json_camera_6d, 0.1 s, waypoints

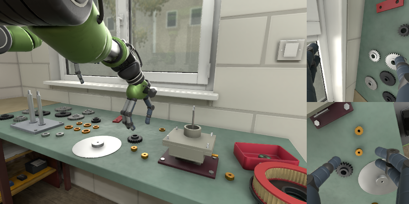R -49 72 585, 0 98 20, -70 14 -70, 59, tips 0 -39 146, 12 37 147, -12 38 147. L -348 -169 900, 27 58 77, -33 80 -49, 126, tips 0 75 145, 12 -74 147, -12 -74 147. Base. Camera 315, 2 -98 -21
{"right": {"position": [-0.049, 0.072, 0.585], "rotation": [0.710, 0.137, -0.691, -0.704, 0.139, -0.696], "gripper": 0.059, "thumb": [0.000, -0.039, 0.146], "index": [0.012, 0.037, 0.147], "middle": [-0.012, 0.038, 0.147]}, "left": {"position": [-0.348, -0.169, 0.900], "rotation": [0.906, 0.121, -0.405, -0.328, 0.805, -0.495], "gripper": 0.126, "thumb": [0.000, 0.075, 0.145], "index": [0.012, -0.074, 0.147], "middle": [-0.012, -0.074, 0.147]}, "base": [0.000, 0.000, 0.000]}

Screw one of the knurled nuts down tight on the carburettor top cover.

{"right": {"position": [-0.069, 0.122, 0.619], "rotation": [0.761, 0.141, -0.634, -0.649, 0.148, -0.746], "gripper": 0.059, "thumb": [0.000, -0.038, 0.146], "index": [0.012, 0.037, 0.147], "middle": [-0.012, 0.037, 0.146]}, "left": {"position": [-0.348, -0.169, 0.899], "rotation": [0.906, 0.118, -0.407, -0.330, 0.799, -0.503], "gripper": 0.126, "thumb": [0.000, 0.075, 0.145], "index": [0.012, -0.074, 0.147], "middle": [-0.012, -0.074, 0.147]}, "base": [0.000, 0.000, 0.000]}
